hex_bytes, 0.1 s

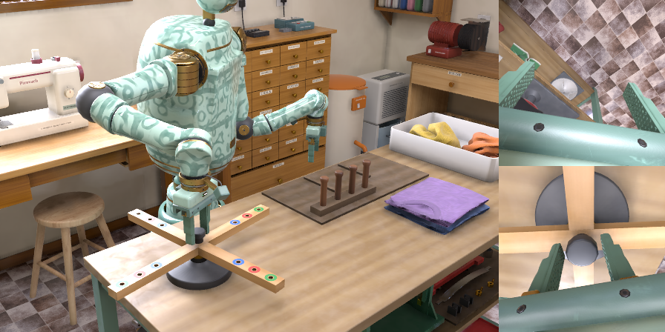R -121 650 1119, 0 100 1, -51 0 -86, 46. L 244 817 2019, 0 100 0, 26 0 97, 110. Base. Camera 1552, 0 40 92, 100 0 0

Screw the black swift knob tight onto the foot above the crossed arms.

800800800800800800EFD800800800800800800000800800800
